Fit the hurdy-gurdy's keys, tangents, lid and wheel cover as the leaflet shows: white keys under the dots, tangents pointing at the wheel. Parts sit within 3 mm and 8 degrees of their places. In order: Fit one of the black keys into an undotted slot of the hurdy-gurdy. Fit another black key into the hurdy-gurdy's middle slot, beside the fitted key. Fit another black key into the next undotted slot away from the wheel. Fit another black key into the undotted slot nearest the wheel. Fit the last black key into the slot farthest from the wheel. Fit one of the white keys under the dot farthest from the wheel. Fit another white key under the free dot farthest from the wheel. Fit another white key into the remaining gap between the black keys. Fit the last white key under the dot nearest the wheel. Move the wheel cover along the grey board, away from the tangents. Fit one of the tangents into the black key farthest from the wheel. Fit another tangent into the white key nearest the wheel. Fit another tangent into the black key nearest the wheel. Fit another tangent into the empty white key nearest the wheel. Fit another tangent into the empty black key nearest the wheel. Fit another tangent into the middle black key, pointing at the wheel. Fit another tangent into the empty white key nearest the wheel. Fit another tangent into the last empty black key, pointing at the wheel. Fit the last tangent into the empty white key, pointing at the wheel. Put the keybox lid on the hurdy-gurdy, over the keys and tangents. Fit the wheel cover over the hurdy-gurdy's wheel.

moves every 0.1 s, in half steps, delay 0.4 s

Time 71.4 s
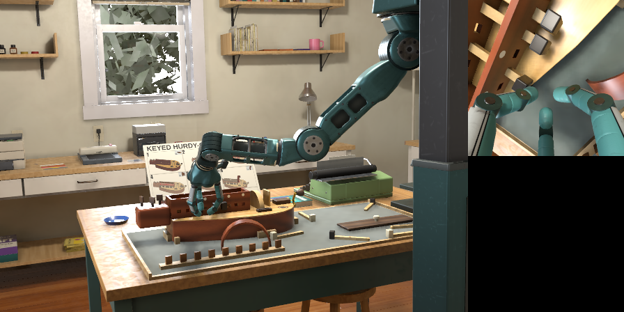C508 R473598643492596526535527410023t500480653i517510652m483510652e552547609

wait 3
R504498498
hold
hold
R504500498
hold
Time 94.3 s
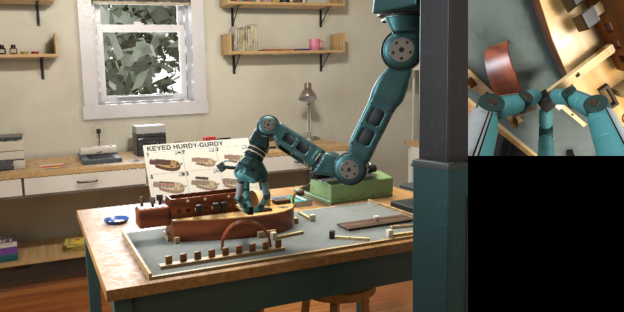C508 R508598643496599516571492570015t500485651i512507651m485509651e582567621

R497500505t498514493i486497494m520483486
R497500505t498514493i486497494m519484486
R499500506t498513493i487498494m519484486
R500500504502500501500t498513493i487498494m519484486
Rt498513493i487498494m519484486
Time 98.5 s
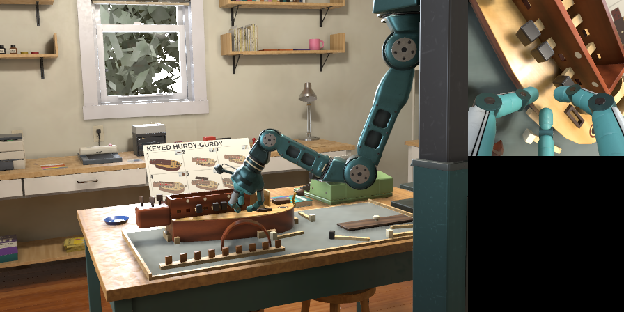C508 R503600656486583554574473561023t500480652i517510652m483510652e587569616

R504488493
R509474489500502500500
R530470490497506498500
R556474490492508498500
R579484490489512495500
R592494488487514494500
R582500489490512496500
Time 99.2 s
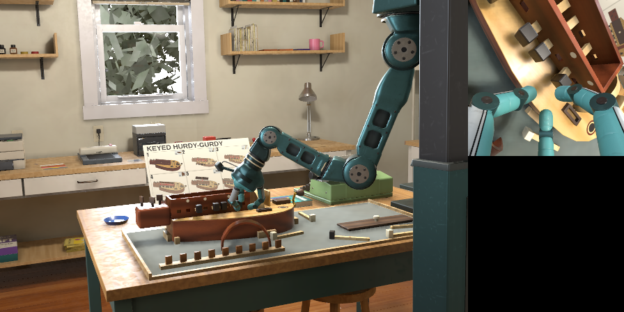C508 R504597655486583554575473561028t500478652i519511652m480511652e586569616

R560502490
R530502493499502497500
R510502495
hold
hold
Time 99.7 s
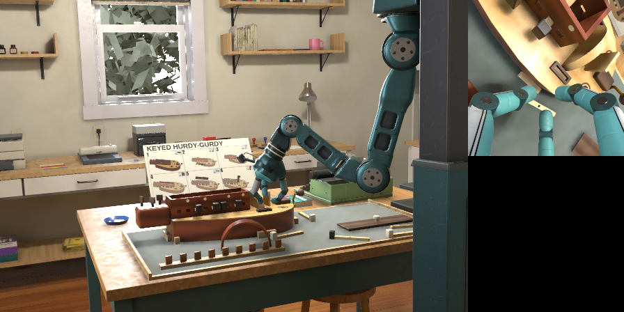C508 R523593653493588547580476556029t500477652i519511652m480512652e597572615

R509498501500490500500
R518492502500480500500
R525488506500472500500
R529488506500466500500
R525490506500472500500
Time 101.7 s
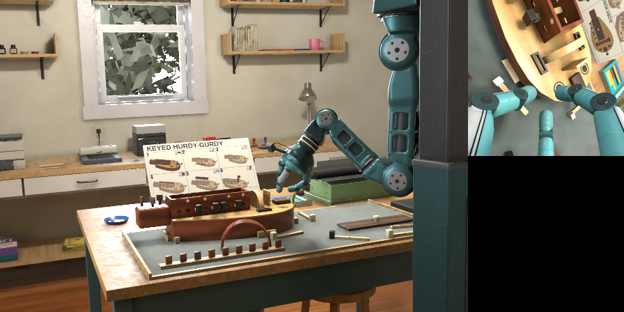C508 R536585659463576553559475577029t500477652i519511652m480512652e615574608

R534514547549466458500
R538512542549468450500
R542512535547468447500
R543510526541470441500
R543510522534470437500
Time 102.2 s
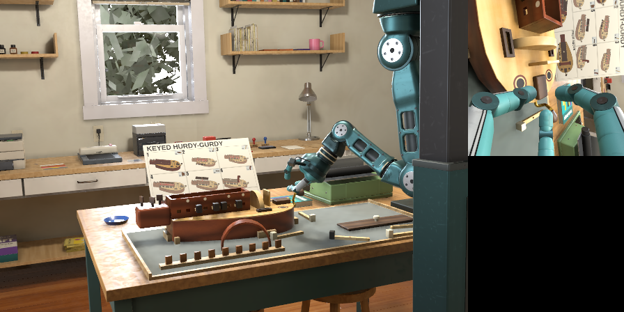C508 R544586674447552567530437572029t500477652i519511652m480512652e623573600

R544508516528470435500
R547510508525470433500
R549508500522468434500
R549508493519466434500
R550506488517462433500
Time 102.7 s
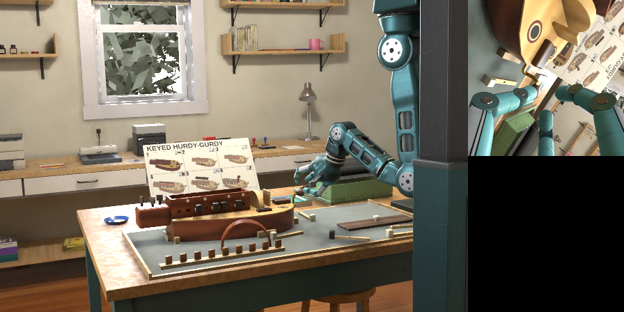C508 R555589683450549571478413544029t500477652i519511652m480512652e621573602

R549508485517460433500
R548508483514460436500
R549508481511460436500
R550508479504460437500
R549508478497458437500
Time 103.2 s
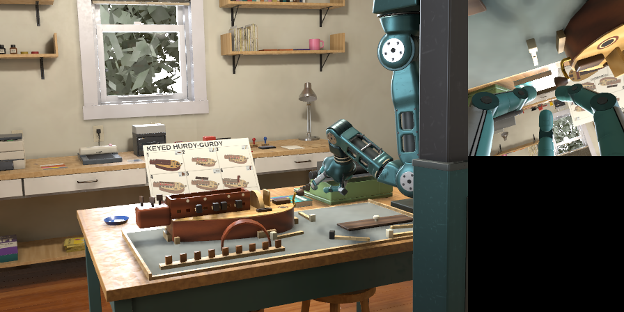C508 R569591684463563568418444507029t500477652i519511652m480512652e622573602

R546506482486458439500
R548506483476458440500
R548508483469458443500
R550508484464456447500
R554508481460456454500
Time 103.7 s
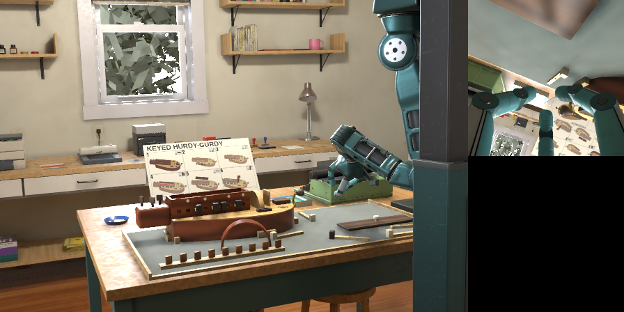C508 R583593680479577560405499468029t500477652i519511652m480512652e629572597

R556508481454456460500
R553510483451460470500
R549508485451468477500
R549508485450482486500
R549508485451492491500
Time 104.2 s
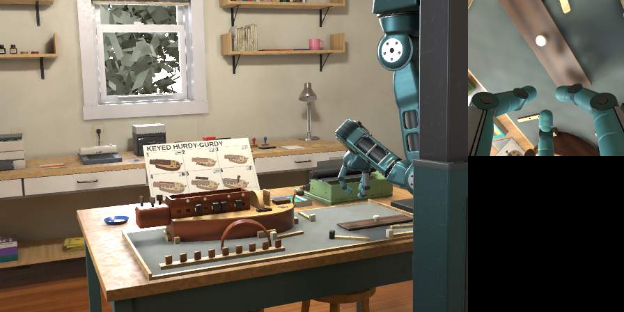C508 R597595675504595530433525430029t500477652i519511652m480512652e625572597

R541508487458498495500
R531506491469500497500
R518504494484500499500
R508502495
hold
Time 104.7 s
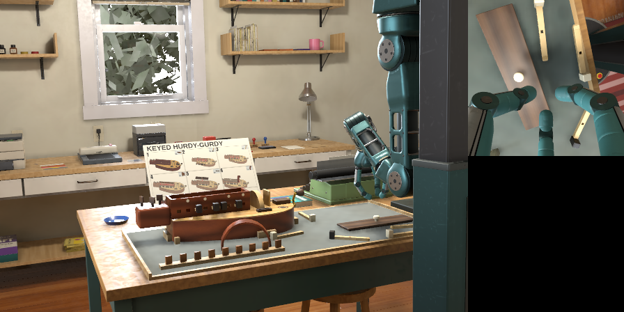C508 R611597671518598487456497410029t500477652i519511652m480512652e616574605

hold
hold
hold
hold
R503504499
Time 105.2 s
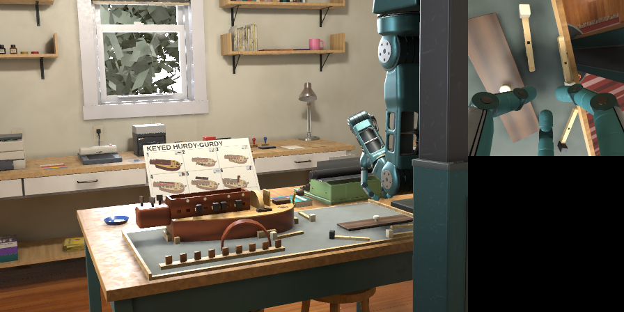C508 R615597669519595473456484412029t500477652i519511652m480512652e614574611

hold
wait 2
B500501503
B500501512
B500501525
B500501538
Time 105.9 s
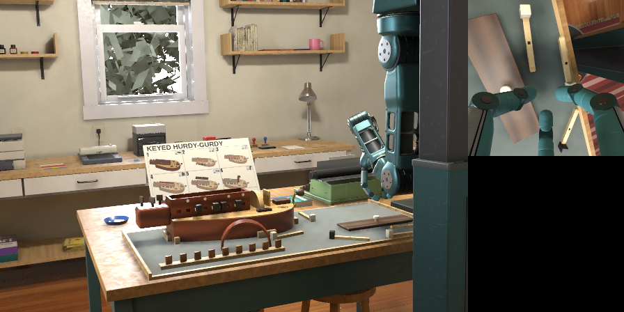C508 R615598669519595473456484412029t500477652i519511652m480512652e614574611

B500501550
R500502497 B500501560
B500501567
B500501571
B499502575
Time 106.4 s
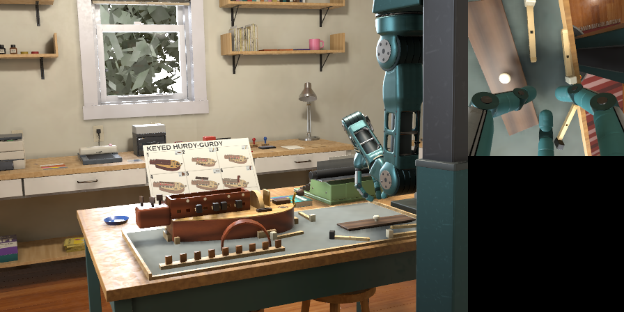C508 R609598669521595475463484408029t500477652i519511652m480512652e613574610

R501502499500498500500 B499502577
B499502575
R502502496500500500500 B498502571
B497502571
B498503564
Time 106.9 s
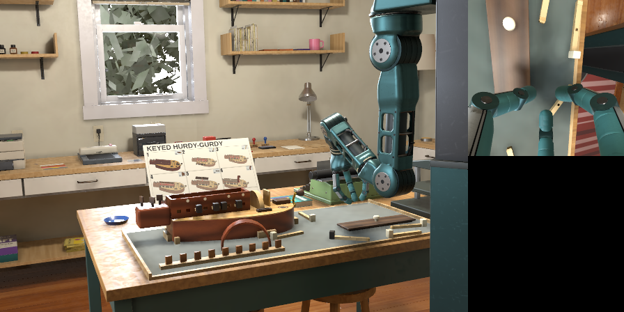C508 R589598663527595482488484402029t500477652i519511652m480512652e608574607

B500503550
R479500483 B502503535
B502503521
R496500489 B502503507
hold
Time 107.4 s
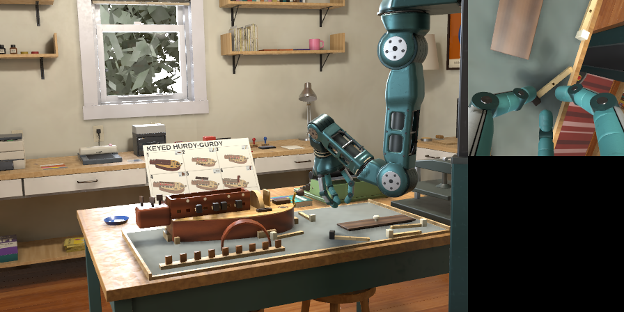C508 R577598654529595487512483402029t500477652i519511652m480512652e605574603

hold
hold
hold
hold
hold
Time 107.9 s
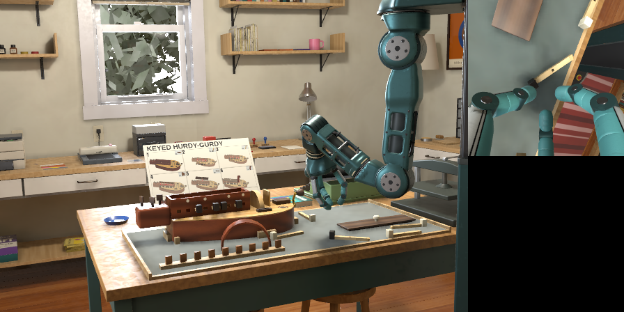C508 R571597648531595491519485403029t500477652i519511652m480512652e603574602

hold
hold
hold
R496526491 B500500500
R494552489
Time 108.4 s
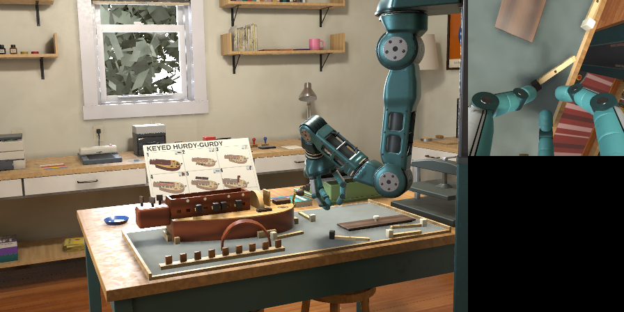C508 R570598650531595490519484403029t500477652i519511652m480512652e603574602

R494560490
R492552490
R493532492500502500500
hold
hold
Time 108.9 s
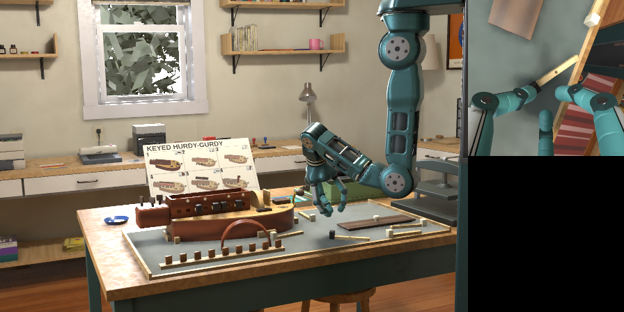C508 R571604648531595491519484403029t500477652i519511652m480512652e606574600

hold
R500520496
R499538496498500501500
R496542495
R496538495
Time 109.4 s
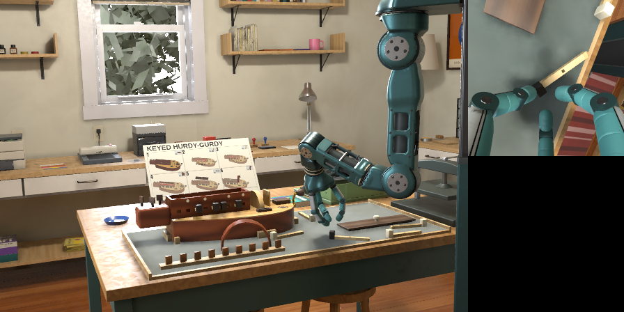C508 R569610648531595490518484403029t500477652i519511652m480512652e607574599

R498532494
R498522494
R498512494
hold
hold
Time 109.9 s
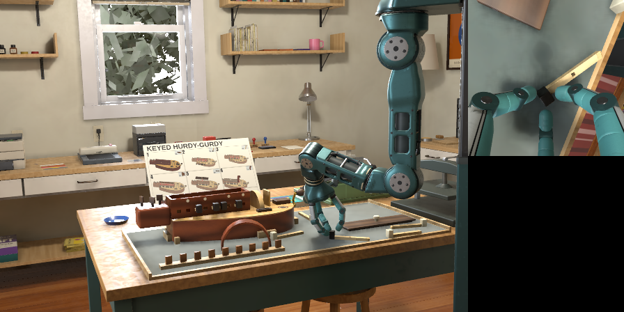C508 R569618648531594489518483403029t500477652i519511652m480512652e609574599

Rt500502500i498499500m501499500
Rt500504500i496498500m503498500
Rt500504500
Rt500504500i497498500m503498500
Rm503498500
Rt500504498i494496497m506497497
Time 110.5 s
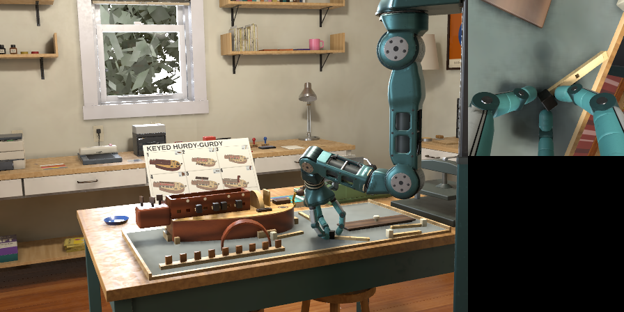C508 R569620648531595490518483403027t500478652i518511652m480511652e609574598

Rt500513494i483490490m516491491
Rt500519489i475486483m524486484
Rt500517491i479488487m522487486
Rt500511495i488493493m516491491
Rt500510495i496498498m514492492
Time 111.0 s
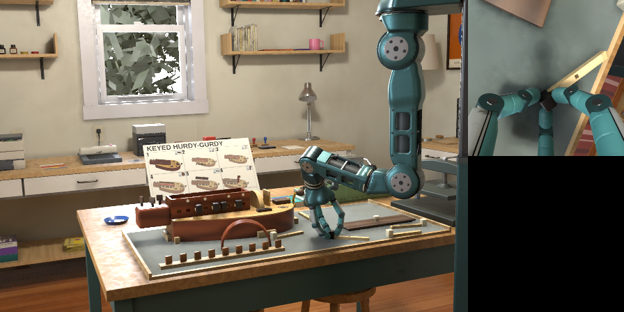C508 R569620648531595490518483403018t500483652i514508652m484509652e609574598

hold
Rt500510495i497498499m513491493
Rm512491493
Rm512491493
R498492494504500505500t500509495i497498498m511491493
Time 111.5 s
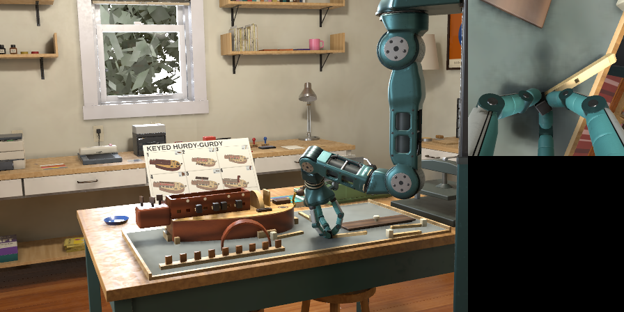C508 R569620648531595490518484403012t500484651i508505649m485509651e609574598

R497474493511500511500m511491493
R496460489516500515500i498499499m511490494
R492458484515500516500t499510495i497498498m512489492
R480462476509500514500t499511495i496497498m513488492
R464466467504498509500t499512495m513488492
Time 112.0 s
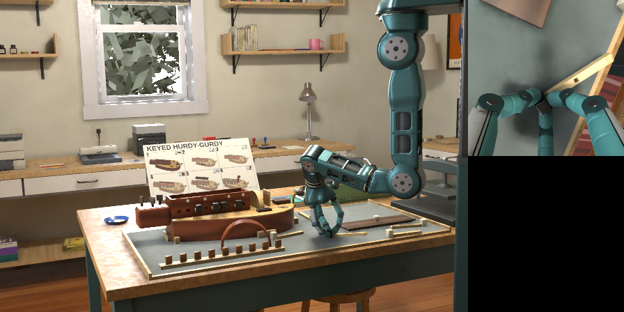C508 R569619648528596492519486403013t500484651i509505649m485509651e610574598

R449472457501498508500t499512495m513488492
R436478450500500511500t499512494i495497497m514487491
R423484439497500514500t499513493i493496496m515486489
R411490429493498515500t499512494i497498498m512487491
R402494422490498514500t499512494i496497498m513486490
